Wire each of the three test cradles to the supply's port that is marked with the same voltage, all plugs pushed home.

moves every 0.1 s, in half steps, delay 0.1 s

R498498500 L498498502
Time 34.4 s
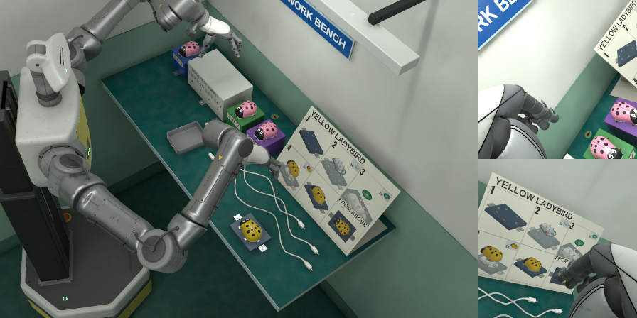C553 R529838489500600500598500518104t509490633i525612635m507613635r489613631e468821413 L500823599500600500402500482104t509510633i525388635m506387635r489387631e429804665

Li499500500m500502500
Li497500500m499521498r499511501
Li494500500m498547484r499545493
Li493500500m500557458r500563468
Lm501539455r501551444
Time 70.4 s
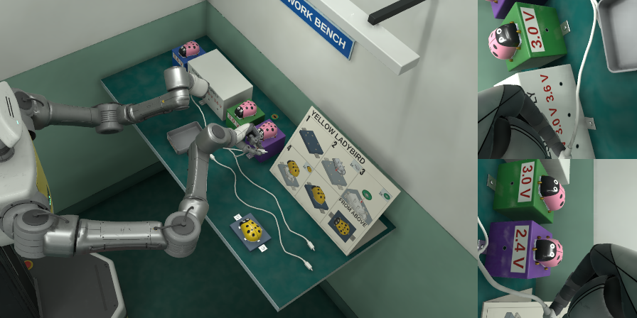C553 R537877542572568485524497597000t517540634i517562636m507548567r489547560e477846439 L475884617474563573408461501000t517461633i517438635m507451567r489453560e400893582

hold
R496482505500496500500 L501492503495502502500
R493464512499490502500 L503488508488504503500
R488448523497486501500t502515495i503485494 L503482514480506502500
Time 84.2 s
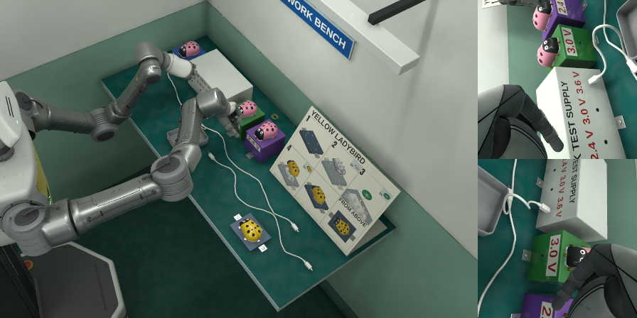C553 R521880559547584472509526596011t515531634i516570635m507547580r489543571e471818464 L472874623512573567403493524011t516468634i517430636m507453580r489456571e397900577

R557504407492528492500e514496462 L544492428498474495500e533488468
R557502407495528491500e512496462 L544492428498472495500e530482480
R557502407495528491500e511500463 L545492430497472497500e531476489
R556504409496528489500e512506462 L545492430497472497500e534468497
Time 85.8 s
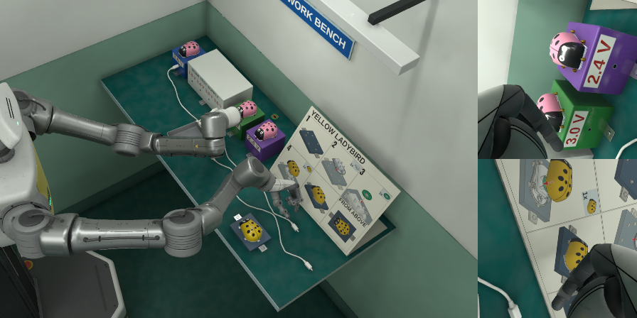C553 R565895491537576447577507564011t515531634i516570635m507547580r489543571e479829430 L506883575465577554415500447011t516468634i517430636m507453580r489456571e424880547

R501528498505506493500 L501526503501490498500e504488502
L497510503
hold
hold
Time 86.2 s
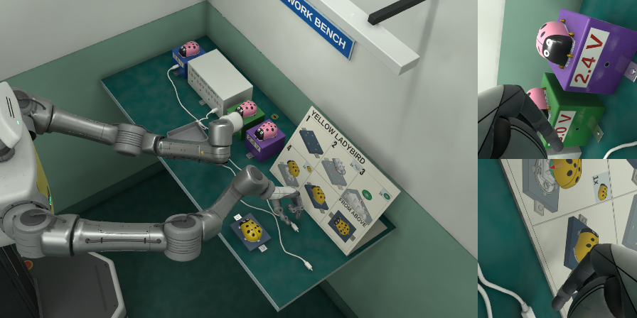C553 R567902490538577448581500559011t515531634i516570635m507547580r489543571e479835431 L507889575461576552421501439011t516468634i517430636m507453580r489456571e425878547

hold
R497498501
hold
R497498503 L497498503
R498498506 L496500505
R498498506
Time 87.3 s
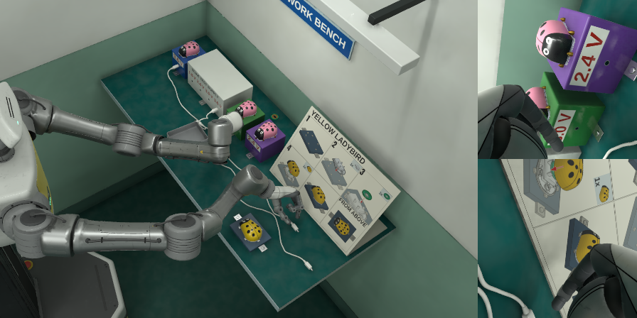C553 R567902491538577448581500559011t515531634i516570635m507547580r489543571e479835432 L507890575461577552420501440011t516468634i517430636m507453580r489456571e425879547

R503506499500504500500
R503512497500506500500
R505518498500506500500
R506522496501506498500
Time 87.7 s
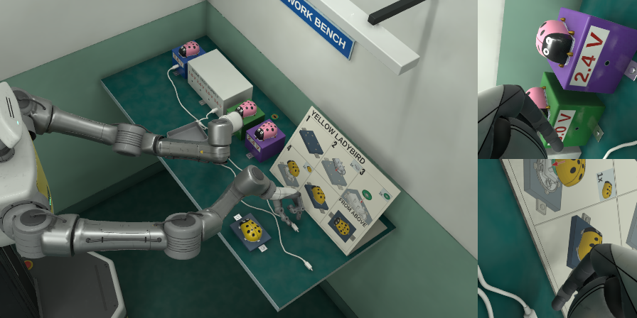C553 R568905490536577447582500557011t515531634i516570635m507547580r489543571e479838434 L507890576461577552420501440011t516468634i517430636m507453580r489456571e425879547

R505524498501506498500
R503524499
R500518500
R496512500
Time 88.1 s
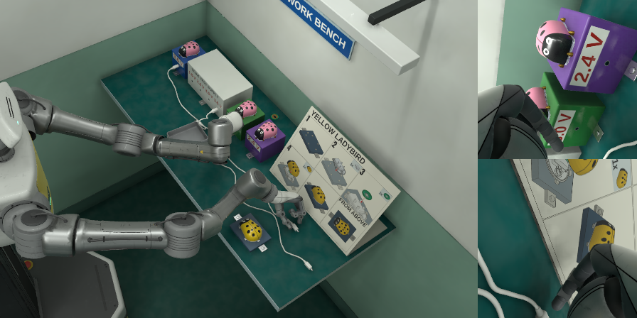C553 R570910490535577446584500554011t515531634i516570635m507547580r489543571e478842436 L507890576461577552420501440011t516468634i517430636m507453580r489456571e425879547

R496508500
hold
Rt500501500
Ri500499500
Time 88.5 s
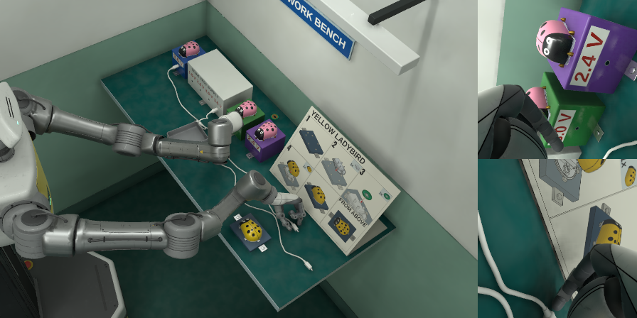C553 R569911490535577446584499554011t515531634i516570635m507547580r489543571e478843437 L506890576461577552420501440011t516468634i517430636m507453580r489456571e425879547

hold
Rt500502500
Rt501506500i500496500
hold
Rt501507499i500495500
Rt501508499i500496500
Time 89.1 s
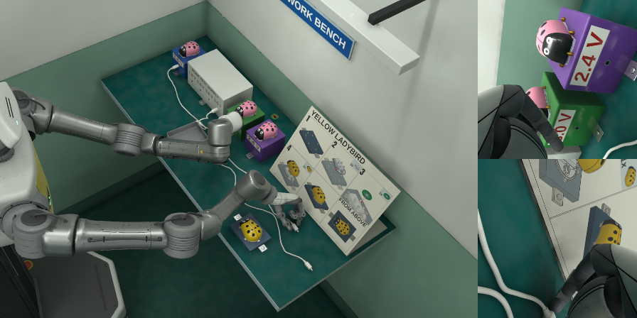C553 R569911490535577446584500554007t516533635i517566635m507547580r489543571e478843437 L506890576461577552420501440011t516468634i517430636m507453580r489456571e425878547

Ri500495500
R497500501t501507499i501495500
Rt501507499i501495500
R498498499t500503499i500498499
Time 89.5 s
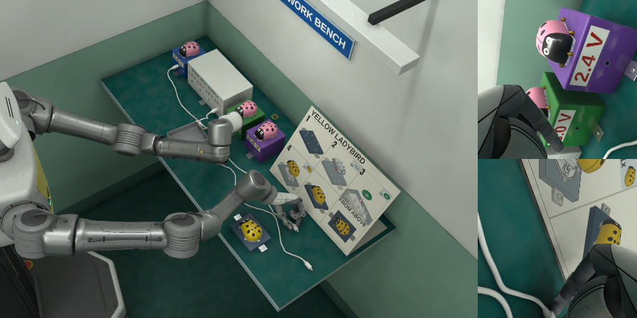C553 R570911490535577446584500554001t516537635i517562636m507547580r489543571e478843437 L507890576461577552420501440011t516468634i517430636m507453580r489456571e425878547

R501490492t501512496i502488496m500500499r500500499
R505482483t502523491i504478490m500500496r500500497
R516476468500496500500t502521492i504479491
R526478455500492500500t501512496i502487495m500500496r500500497
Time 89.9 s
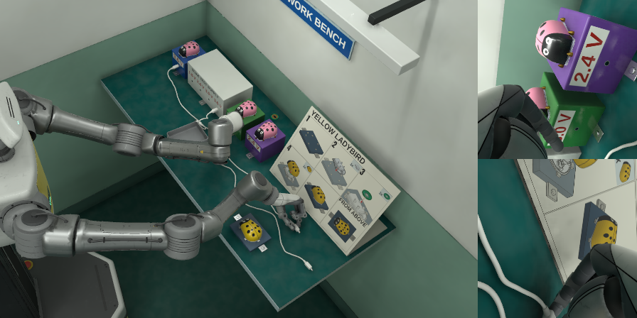C553 R571909487535577446584500555000t517539634i518561635m507547577r489543569e478841434 L507890576461577552420500440011t516468634i517430636m507453580r489456571e425879547

R536486441500488500500t501514496i502486495m500500497r500500497e503492468
R539494434500486500500t501514496m500500497r500500497
R543496431500484500500t501514495m500500497r500500497
R543498431500484500500t501517494i503483493m500500497r500501497
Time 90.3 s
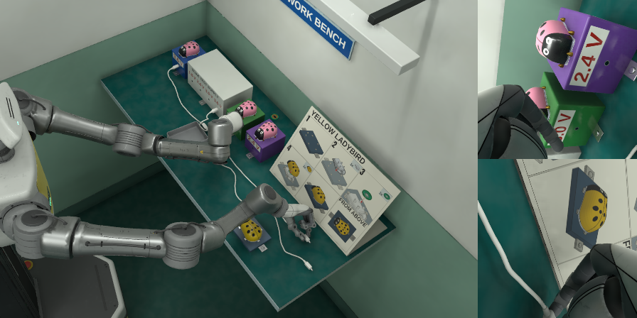C553 R580908474540577450578500562000t517538634i517561636m507547573r489543565e479839425 L507890576461577552420501440011t516468634i517430636m507453580r489456571e425879547

R536498437500486500500t502520493i504480492m500500497r500501497
R528496449501488498500t502522491i504478490m500500497r500501497
R520496463501490498500t503525490i504475488m500501497r500501498
R513498475t503527488i502473486
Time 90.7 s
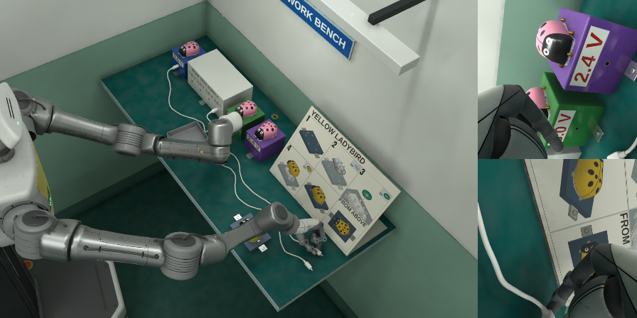C553 R587908463545577454572500569000t517539634i520561636m507547569r489545561e478840419 L507890575461576552420501440011t516468634i517430636m507453580r489456571e425879547

R506498487t503524491i502476489m500501499r500502499
R499496497500498500500t502516495i503484494m500501499 L497498501
Rt501512496i502488495
Rt501513496
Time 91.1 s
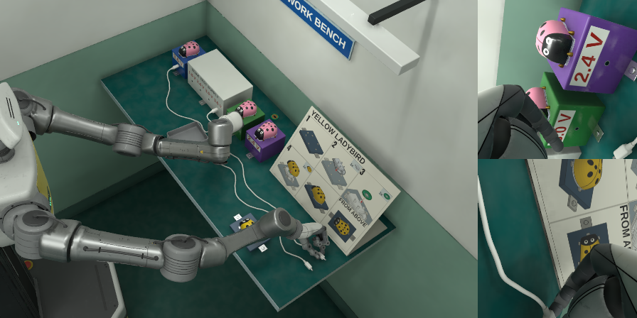C553 R589908461545577454571500570000t517538634i517561635m507549568r489547560e478841419 L507890576461576552420501440011t516468634i517430636m507453580r489456571e425879547

Rt502513496
Rt501512496
hold
R494498499
hold
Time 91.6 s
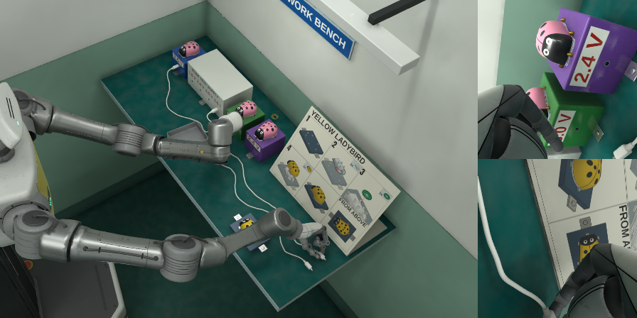C553 R589908461545577454571500570001t516538634i517561635m507549567r489547560e478840418 L507890575461576552420501440011t516468634i517430636m507453580r489456571e425879547

hold
hold
L497504501500502500500
L496510500500504500500
L496518498500506500500
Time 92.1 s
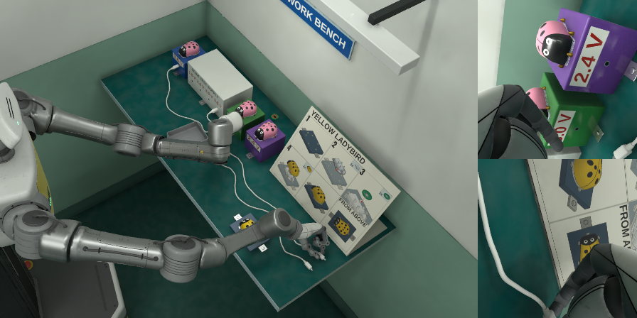C553 R588908461545577454571500570001t516538634i517561635m507549567r489547560e478840418 L507890575462576552420501440011t516468634i517430636m507453580r489456571e425879547

L496524498500508500500
L497528497498510499500
L496530498498512499500
L496532498500512500500
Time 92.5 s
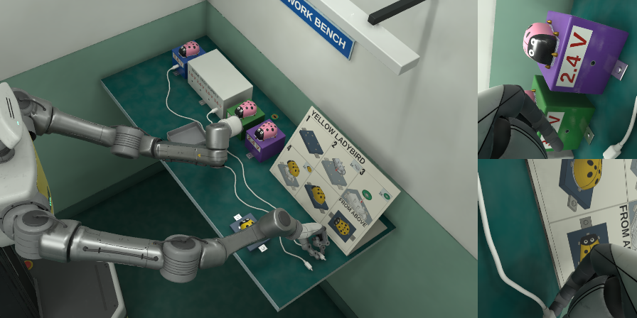C553 R589908461545577454571500570001t516538634i517561635m507549567r489547560e478840418 L507896575465577554416500445011t516468634i517430636m507453580r489456571e421884548

L496532498500512500500
L497534497500512500500
L497534497500512500500
L497534497498510499500
